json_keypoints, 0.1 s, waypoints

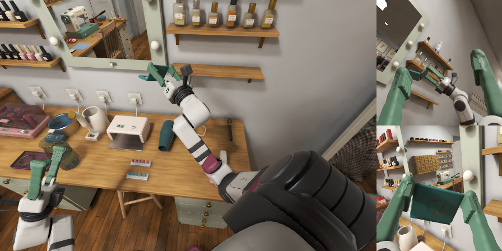R 567 -302 477, 97 -6 25, 4 -93 -38, 68. L 495 81 398, 28 -64 72, -80 26 54, 86. Camera 113 -51 744, 53 -43 -73, -63 -78 0
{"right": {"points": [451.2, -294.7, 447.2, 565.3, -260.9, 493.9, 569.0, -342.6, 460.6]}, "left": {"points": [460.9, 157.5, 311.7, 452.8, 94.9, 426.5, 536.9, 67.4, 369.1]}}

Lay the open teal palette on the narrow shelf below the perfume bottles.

{"right": {"points": [466.3, -328.9, 438.3, 586.3, -337.5, 476.6, 562.1, -409.0, 456.7]}, "left": {"points": [460.9, 157.7, 311.6, 452.7, 95.2, 426.6, 536.9, 67.8, 369.2]}}
